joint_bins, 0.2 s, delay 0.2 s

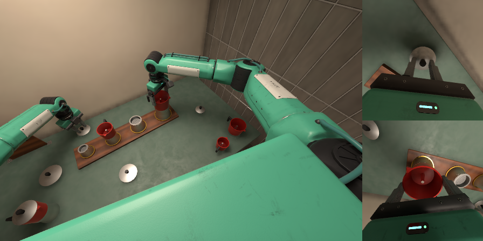R joints 73 25 -81 80 75 -88 -162, 664 -113 169, 0 0 -100, -59 81 0, 99. L joints 65 34 -83 53 -102 72 68, 725 363 32, 0 -1 -100, 76 -65 1, 35. Torso joints 790. Base. Camera 124 -25 719, 53 -21 -82, -36 -93 0

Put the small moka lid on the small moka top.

123 127 134 127 123 125 194 206 128 127 128 127 128 128 127 16 128 128 128 128
